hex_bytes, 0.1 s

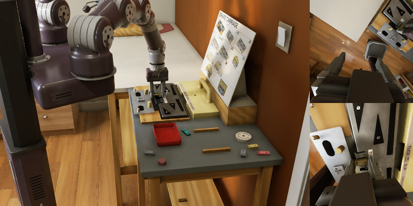R 3 649 1395, 0 100 0, 99 0 13, 40. L -233 408 1528, 0 100 0, 52 0 -85, 94. Base. Camera 688, -1 45 90, 100 1 0

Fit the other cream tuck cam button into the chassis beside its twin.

7E97FC79480080080091F800800800800800800000800800800
